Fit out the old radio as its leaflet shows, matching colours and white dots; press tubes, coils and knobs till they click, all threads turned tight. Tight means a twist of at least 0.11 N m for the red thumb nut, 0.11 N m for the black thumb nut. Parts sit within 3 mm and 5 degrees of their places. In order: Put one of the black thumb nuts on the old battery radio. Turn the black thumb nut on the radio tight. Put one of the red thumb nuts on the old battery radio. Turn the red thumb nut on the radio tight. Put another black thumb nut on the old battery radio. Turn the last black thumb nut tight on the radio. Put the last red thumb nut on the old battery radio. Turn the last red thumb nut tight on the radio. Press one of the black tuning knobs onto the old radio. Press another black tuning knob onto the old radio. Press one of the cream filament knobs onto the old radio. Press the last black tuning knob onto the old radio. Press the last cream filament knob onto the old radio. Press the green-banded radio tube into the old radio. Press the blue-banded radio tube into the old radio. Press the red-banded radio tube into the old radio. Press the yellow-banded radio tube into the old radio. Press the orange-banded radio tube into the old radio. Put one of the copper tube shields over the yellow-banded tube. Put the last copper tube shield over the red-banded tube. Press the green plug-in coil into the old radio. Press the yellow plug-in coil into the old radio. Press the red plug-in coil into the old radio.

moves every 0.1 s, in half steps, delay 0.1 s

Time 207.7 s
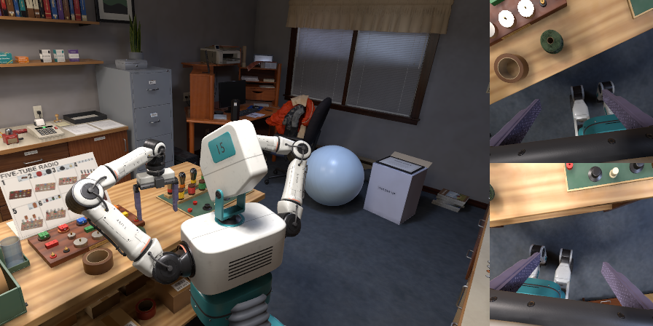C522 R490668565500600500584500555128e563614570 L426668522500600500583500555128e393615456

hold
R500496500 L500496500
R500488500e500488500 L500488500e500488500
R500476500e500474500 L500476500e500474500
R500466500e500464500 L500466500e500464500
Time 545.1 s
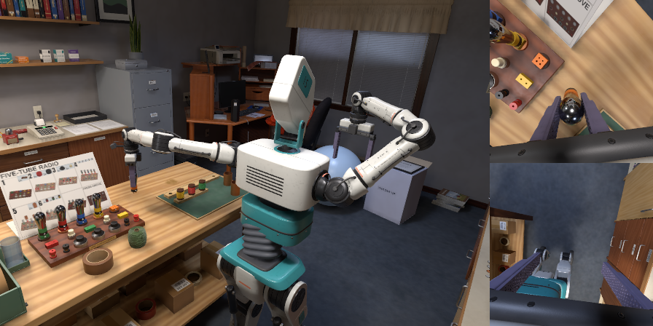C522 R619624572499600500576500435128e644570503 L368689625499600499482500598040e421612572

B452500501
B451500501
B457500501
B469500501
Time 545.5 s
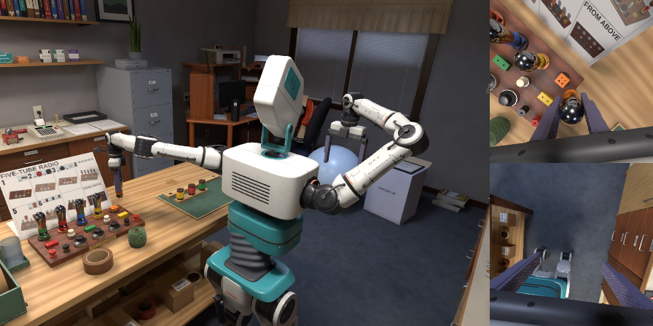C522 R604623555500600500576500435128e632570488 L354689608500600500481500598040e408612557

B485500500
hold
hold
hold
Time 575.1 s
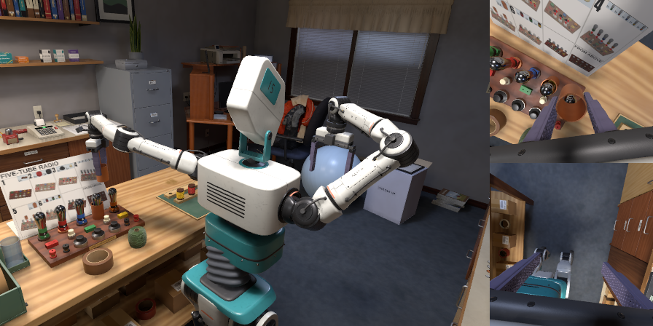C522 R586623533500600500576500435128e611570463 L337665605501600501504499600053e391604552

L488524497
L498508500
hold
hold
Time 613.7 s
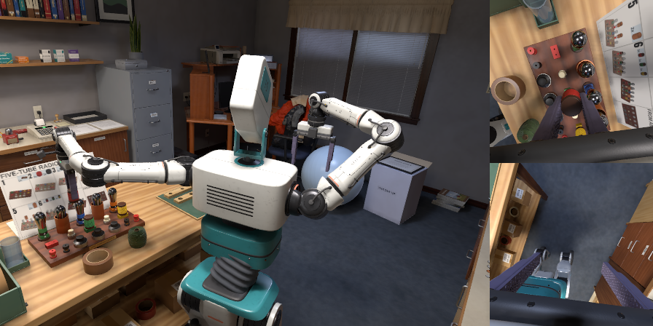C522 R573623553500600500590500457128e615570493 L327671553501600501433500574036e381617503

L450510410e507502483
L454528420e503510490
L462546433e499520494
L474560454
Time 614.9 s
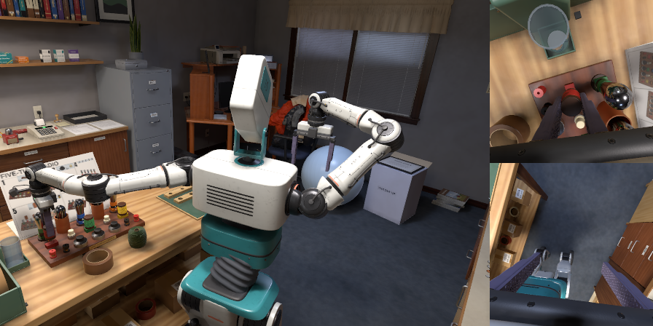C522 R573623553500600500590500457128e615570493 L314700529500600500433500574036e382630499

hold
L500508500
L500516500
L498516500
L500514500
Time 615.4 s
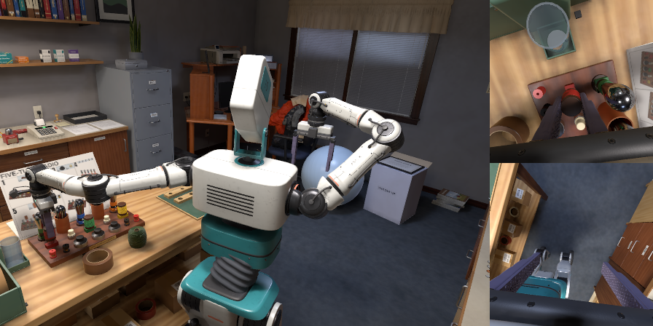C522 R573623553500600500590500457128e615570493 L314701529500600500433500574036e382631499

L500512500
L500510500
L500506500
hold
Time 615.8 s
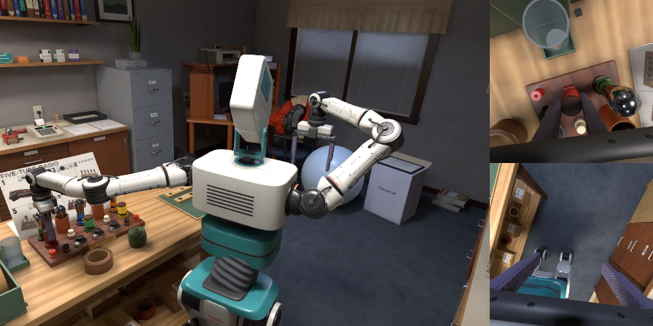C522 R573623553500600500590500457128e615570493 L314704529500600500433500574036e382632499

L500500500
hold
L500502500
L500508500
L500516500
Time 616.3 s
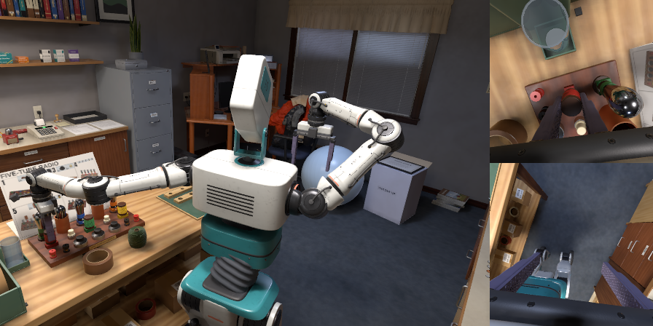C522 R573623553500600500590500457128e615570493 L314705529500600500433500574036e382633499

L500522500
L500532500e500522504
L500534500
L500530500
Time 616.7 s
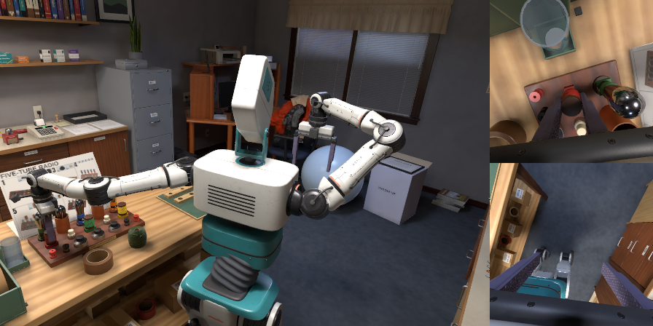C522 R574624553499600500590501457128e615570493 L314706529500600500433500574036e382634500

L500522500
L500514500
L500512500
hold
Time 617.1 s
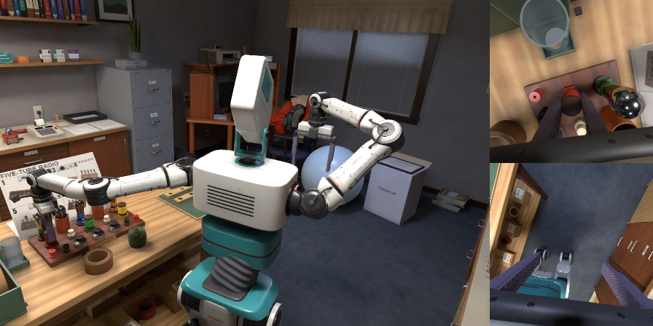C522 R573623553500600500590500457128e615570493 L314706529500600500433500574036e382634499

hold
L500502500
L500494500
L500492500
hold
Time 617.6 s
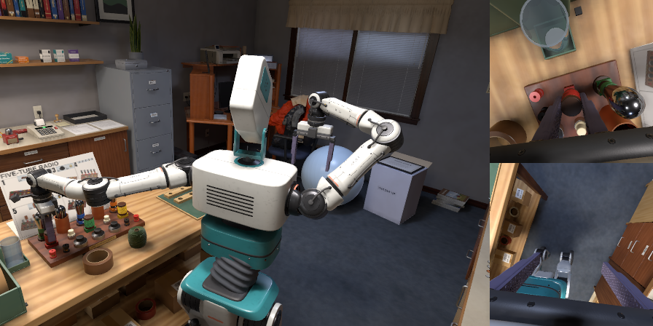C522 R573623553500600500590500457128e615570493 L314706529500600500433500574036e383634499

hold
L500492500500500500514
hold
hold
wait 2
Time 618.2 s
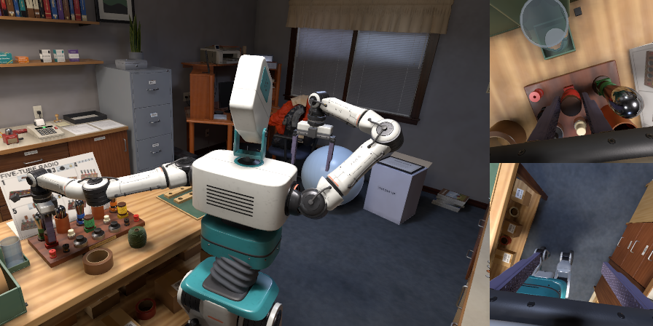C522 R573623553500600500590500457128e615570493 L314705529499600500433499574050e383633499

hold
L500488500
L502462500
L502438500
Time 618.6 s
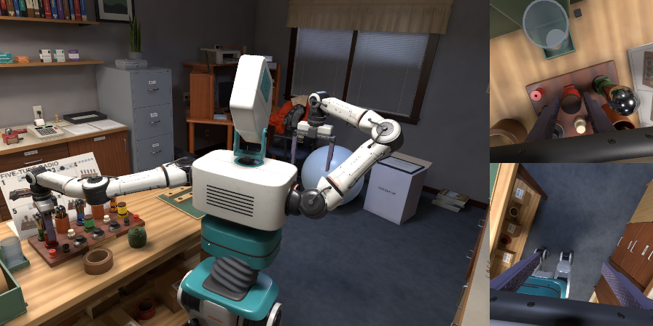C522 R573623553500600500590500457128e615570493 L314702529500600500433500574050e383632499

L502424500
L501418506
L503416516e497464508
L509424535
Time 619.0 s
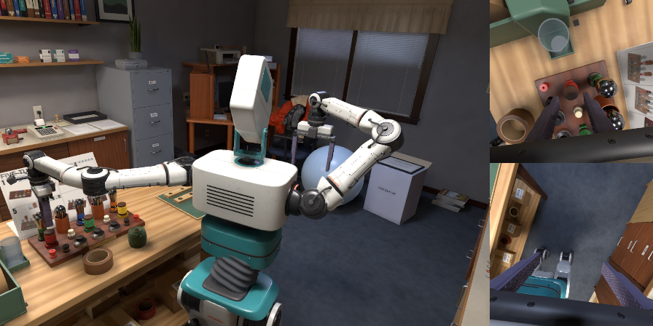C522 R573623553500600500590500457128e615570493 L314685530499600500433500574050e382624498

L514438561
L518460583
L523482594
L523496600
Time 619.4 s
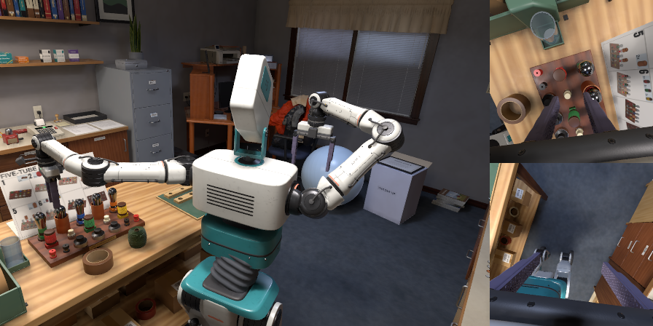C522 R573623553500600500590500457128e615569493 L317673544500600500433500574050e381617503

L523500602e485502554
L527502602e485504556
L533502601e487506555
L539502599
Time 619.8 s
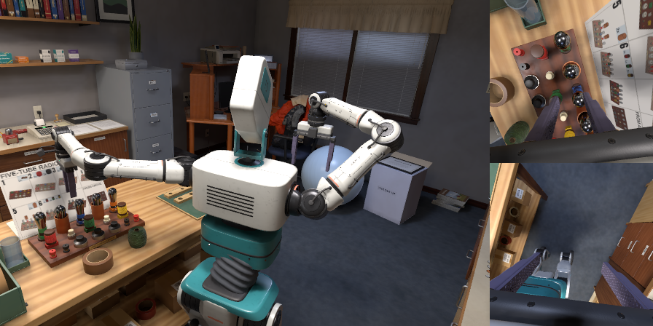C522 R573623553500600500590500457128e615570493 L323673567500600500433500574050e378617515

L545502594
L550502590
L558502587
L566502582e498510538
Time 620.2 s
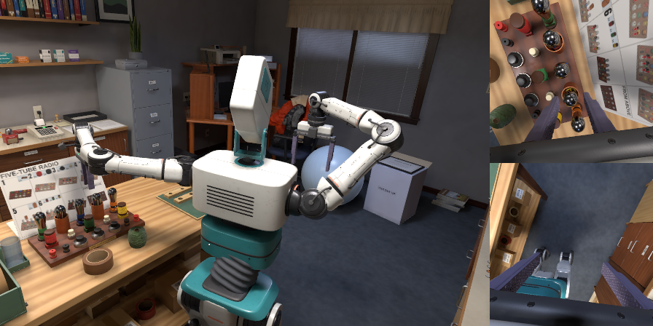C522 R573623553500600500590500457128e615570493 L334674588500600500433500574050e376617525

L571500576
L577500571
L582502565
L584502563
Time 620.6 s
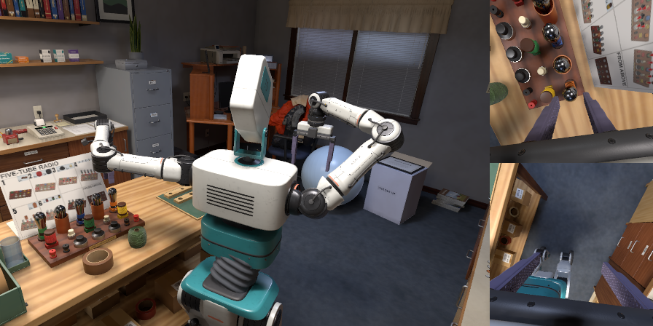C522 R573623553500600500590500457128e615570493 L350674604499600500433500574050e376618534

L586502560e504508540
L586502558e506510542
L582502557e508508545
L571500548e508508543
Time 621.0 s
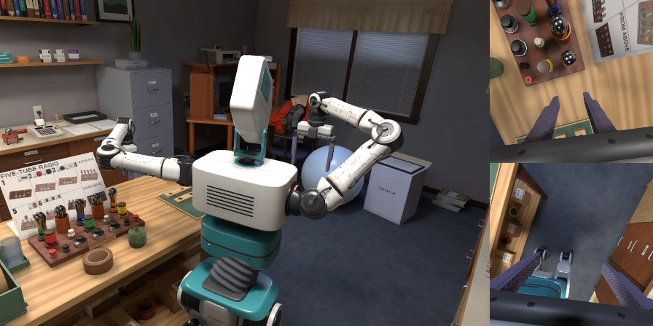C522 R573623553500600500590500457128e615570493 L369674618499600500433500574050e377619543

L556500537
L534500523
L513502509
hold
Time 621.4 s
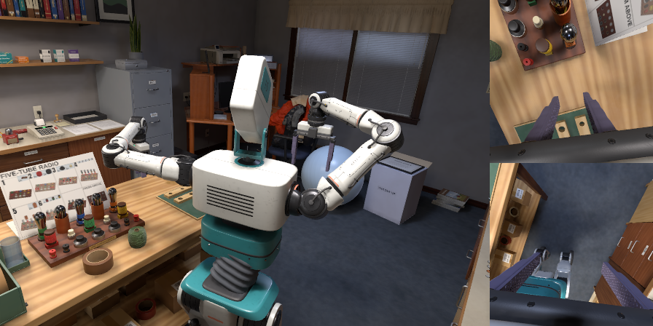C522 R573623553500600500590500457128e615570493 L380674625500600500433500574050e379620550

hold
hold
hold
hold
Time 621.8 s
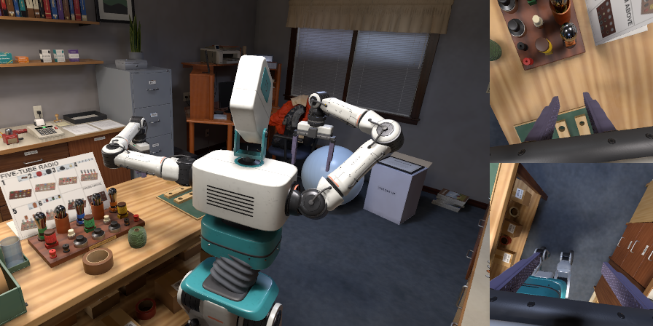C522 R573623553500600500590500457128e615570493 L380674625500600500433500574050e379620551

hold
hold
hold
hold
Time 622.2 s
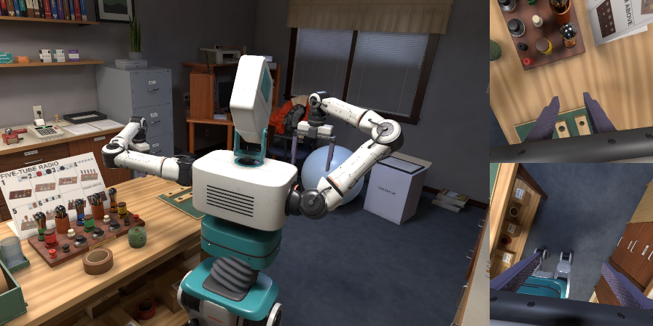C522 R573623553500600500590500457128e615570493 L380674625500600500433500574050e379620551

hold
hold
hold
hold
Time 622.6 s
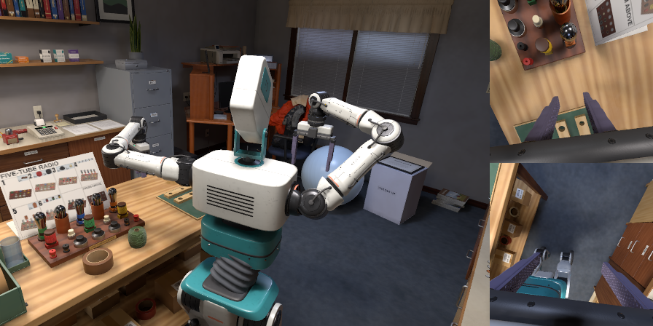C522 R573623553500600500590500457128e615570493 L380674625500600500433500574050e379620551

done
